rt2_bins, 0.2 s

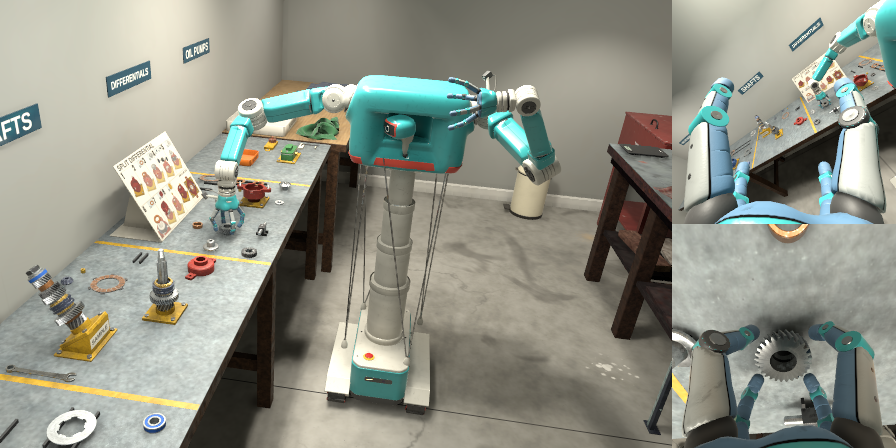R 324 -604 29, 1 0 -100, -60 80 0, 72, tips 0 -43 123, 43 0 123, 0 43 123, -44 0 123. L 417 116 566, 2 -99 -14, -99 -4 12, 126, tips 0 73 123, 73 0 123, 0 -73 123, -73 0 123. Base. Camera 2129 -13 957, -90 -10 -43, -14 99 6

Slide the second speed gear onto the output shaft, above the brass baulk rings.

0 128 128 128 128 128 128 140 128 136 128 120 128 128 128 120 128 136 128 128 128 128 128 128 128 128 0 128 128 128 128 128 128 128 128 128 128 128 128 128 128 128
